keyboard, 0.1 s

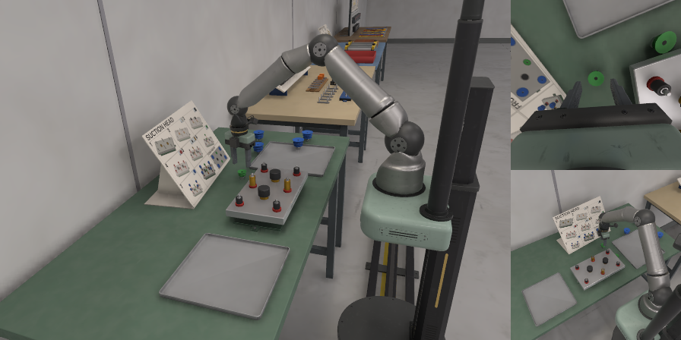R -85 629 1373, 0 100 0, 82 0 -57, 54. Base. Camera 700, -2 44 90, 100 5 0

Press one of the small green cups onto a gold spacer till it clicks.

> f2
